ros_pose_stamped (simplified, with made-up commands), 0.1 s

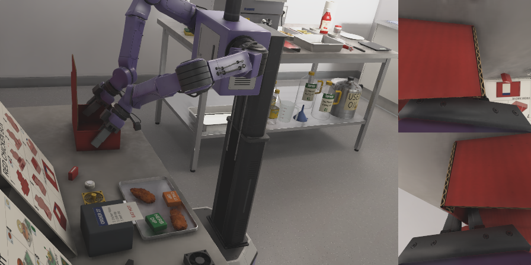R 565 -89 892, 66 -15 -74, 1 98 -19, 19. L 562 139 876, 63 10 -77, 4 99 16, 19. Base. Camera 754 1462 1603, -36 -82 -44, -93 34 13
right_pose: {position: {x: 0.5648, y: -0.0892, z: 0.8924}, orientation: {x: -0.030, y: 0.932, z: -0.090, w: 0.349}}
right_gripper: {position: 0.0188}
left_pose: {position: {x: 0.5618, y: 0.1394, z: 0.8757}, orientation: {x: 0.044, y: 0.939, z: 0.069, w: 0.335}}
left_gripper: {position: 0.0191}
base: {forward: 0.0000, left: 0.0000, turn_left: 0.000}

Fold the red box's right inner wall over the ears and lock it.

right_pose: {position: {x: 0.5657, y: -0.0874, z: 0.8856}, orientation: {x: -0.037, y: 0.929, z: -0.117, w: 0.348}}
right_gripper: {position: 0.0321}
left_pose: {position: {x: 0.5650, y: 0.1416, z: 0.8690}, orientation: {x: 0.048, y: 0.937, z: 0.087, w: 0.336}}
left_gripper: {position: 0.0000}
base: {forward: 0.0002, left: 0.0000, turn_left: 0.000}
